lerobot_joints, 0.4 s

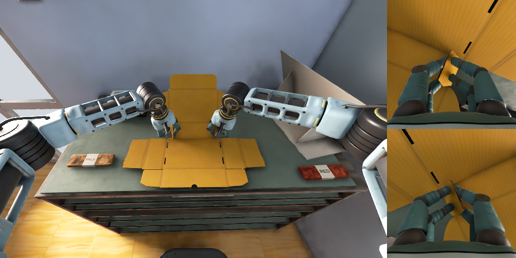R joints 88 32 -99 88 -99 67 170, 557 -100 872, 23 12 -97, 34 92 20, 0, tips 18 -7 129, 19 7 130, -19 11 132, -19 -2 126. L joints 78 32 -86 88 -107 75 168, 557 98 872, 23 -12 -97, -34 92 -19, 0, tips 18 5 129, 19 -9 131, -19 -12 132, -19 1 128. Torso joints 663. Base. Head 0 48. Camera 129 0 1362, 67 0 -74, 0 -100 0
{"right_j1.pos": 87.9, "right_j2.pos": 32.2, "right_j3.pos": -98.8, "right_j4.pos": 87.8, "right_j5.pos": -98.9, "right_j6.pos": 67.0, "right_j7.pos": 169.6, "right_grip.pos": 0, "right_thumb_x.pos": 18.0, "right_thumb_y.pos": -7.3, "right_thumb_z.pos": 129.2, "right_index_x.pos": 18.6, "right_index_y.pos": 7.0, "right_index_z.pos": 130.4, "right_middle_x.pos": -18.6, "right_middle_y.pos": 11.0, "right_middle_z.pos": 132.2, "right_ring_x.pos": -18.6, "right_ring_y.pos": -2.1, "right_ring_z.pos": 126.2, "left_j1.pos": 78.0, "left_j2.pos": 32.3, "left_j3.pos": -85.5, "left_j4.pos": 87.9, "left_j5.pos": -107.1, "left_j6.pos": 74.5, "left_j7.pos": 168.1, "left_grip.pos": 0, "left_thumb_x.pos": 18.1, "left_thumb_y.pos": 5.4, "left_thumb_z.pos": 129.5, "left_index_x.pos": 18.6, "left_index_y.pos": -9.1, "left_index_z.pos": 130.9, "left_middle_x.pos": -18.6, "left_middle_y.pos": -12.4, "left_middle_z.pos": 132.4, "left_ring_x.pos": -18.6, "left_ring_y.pos": 1.3, "left_ring_z.pos": 127.7, "t1.pos": 663.3, "forward.pos": 0.0, "left.pos": 0.0, "turn_left.pos": 0.0, "pan.pos": 0.0, "tilt.pos": 47.9}

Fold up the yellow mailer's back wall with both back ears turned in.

{"right_j1.pos": 62.6, "right_j2.pos": 28.5, "right_j3.pos": -65.4, "right_j4.pos": 85.5, "right_j5.pos": -118.9, "right_j6.pos": 80.6, "right_j7.pos": 174.7, "right_grip.pos": 0, "right_thumb_x.pos": 18.4, "right_thumb_y.pos": 6.2, "right_thumb_z.pos": 122.5, "right_index_x.pos": 18.6, "right_index_y.pos": -15.5, "right_index_z.pos": 117.5, "right_middle_x.pos": -18.6, "right_middle_y.pos": -16.5, "right_middle_z.pos": 116.5, "right_ring_x.pos": -18.6, "right_ring_y.pos": 11.2, "right_ring_z.pos": 119.3, "left_j1.pos": 61.3, "left_j2.pos": 27.9, "left_j3.pos": -63.6, "left_j4.pos": 85.4, "left_j5.pos": -120.2, "left_j6.pos": 81.6, "left_j7.pos": 174.5, "left_grip.pos": 0, "left_thumb_x.pos": 18.7, "left_thumb_y.pos": -8.9, "left_thumb_z.pos": 122.7, "left_index_x.pos": 18.6, "left_index_y.pos": 13.9, "left_index_z.pos": 117.7, "left_middle_x.pos": -18.6, "left_middle_y.pos": 16.7, "left_middle_z.pos": 116.8, "left_ring_x.pos": -18.6, "left_ring_y.pos": -15.5, "left_ring_z.pos": 118.8, "t1.pos": 664.2, "forward.pos": 0.1, "left.pos": -0.2, "turn_left.pos": 0.0, "pan.pos": -0.1, "tilt.pos": 47.9}
